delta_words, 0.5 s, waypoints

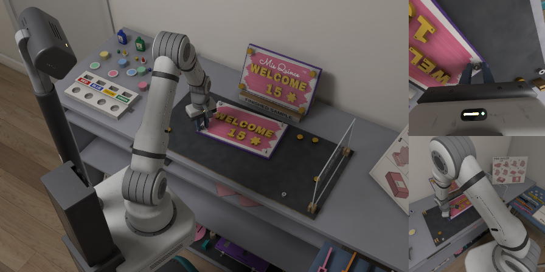R -74 1450 1354, 0 100 0, -89 0 -45, 23. Base. Camera 1487, -3 74 67, 100 5 0

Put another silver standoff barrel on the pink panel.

R left 11 up 34 near 4 open 5 B500500500
